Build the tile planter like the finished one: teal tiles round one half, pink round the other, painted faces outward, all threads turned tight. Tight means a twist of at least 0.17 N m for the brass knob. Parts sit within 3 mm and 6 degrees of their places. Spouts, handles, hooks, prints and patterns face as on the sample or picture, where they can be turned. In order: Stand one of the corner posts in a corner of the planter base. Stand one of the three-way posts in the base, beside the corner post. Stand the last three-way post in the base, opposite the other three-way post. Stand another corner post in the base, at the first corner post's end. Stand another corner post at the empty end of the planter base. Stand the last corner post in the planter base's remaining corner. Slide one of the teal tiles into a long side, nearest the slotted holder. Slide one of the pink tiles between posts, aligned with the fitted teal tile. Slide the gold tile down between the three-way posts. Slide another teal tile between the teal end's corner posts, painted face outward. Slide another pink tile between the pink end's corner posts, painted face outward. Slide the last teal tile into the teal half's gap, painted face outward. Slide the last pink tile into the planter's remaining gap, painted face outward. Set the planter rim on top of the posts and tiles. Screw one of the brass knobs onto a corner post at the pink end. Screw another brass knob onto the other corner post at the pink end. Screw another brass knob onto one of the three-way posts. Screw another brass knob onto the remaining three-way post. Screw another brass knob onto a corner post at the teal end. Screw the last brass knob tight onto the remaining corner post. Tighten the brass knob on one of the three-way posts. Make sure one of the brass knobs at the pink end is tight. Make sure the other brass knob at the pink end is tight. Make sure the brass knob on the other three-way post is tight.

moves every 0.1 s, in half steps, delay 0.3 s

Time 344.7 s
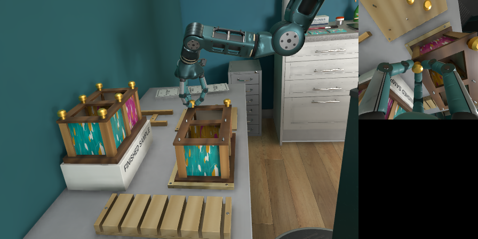C524 R500589493500600499529499404019t500480651i514508651m486508651e571537469

R502498502500478498500t500499500i501501500m499501500
R502500500500410500500t500498499i501501499m499501499
R504500501500384500500t500499500
R504498501500382500500
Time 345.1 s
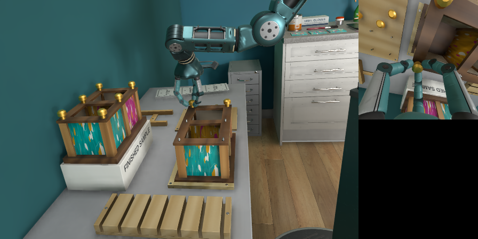C524 R500589493500600500459500409022t500478652i516509652m484509652e559530470

R502500500500384500500t500501500
R500502500500384500500t500502501i499499502m498501501
R500502500500382500500t500503501
R500498502500432502500t500498501i501500501
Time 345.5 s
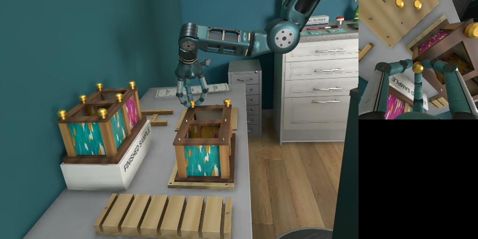C524 R501589493501600499529499404025t500477651i517510651m483510651e571537470

R502498502500522502500t500507497i491495495m510494496
R500500500500590500500t500516492i480489488m521488489
R498500498502614500500t500519491i478487486m524486486
R498500500502618500500t500518491
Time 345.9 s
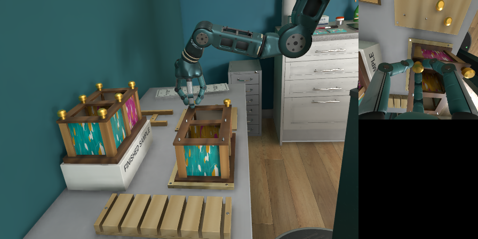C524 R500589493501600500585499447026t500478653i517510653m481511652e579541471

R498500500500618500500t500517492i481489488m520488488
R498498502500618500500t500509496i490494495m510494495
R500498502500616498500t500499500i499500500m500500501
R500498502500568498500i501500500m499500500
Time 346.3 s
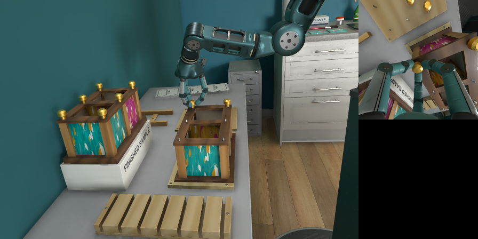C524 R501589493500600499529499404019t500480651i514508651m485509651e571538469

R500500502500480498500t500498500i501501500m499501500
R502502500500412498500t500498500i501501499m499501499
R504500501500386500500
R504498501500384500500
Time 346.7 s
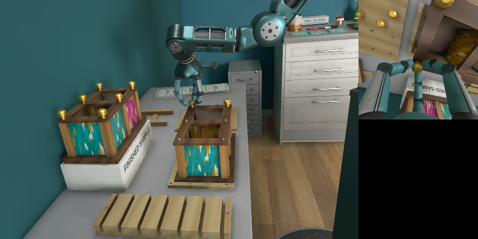C524 R500589493499600500459500409022t500479652i516509651m484509652e559530470

R502500500500382500500t500501500
R500502502500382500500t500503501i499500502m502499502
R500502502500384500500
R500500502500434502500t500499500i502501501m499501501
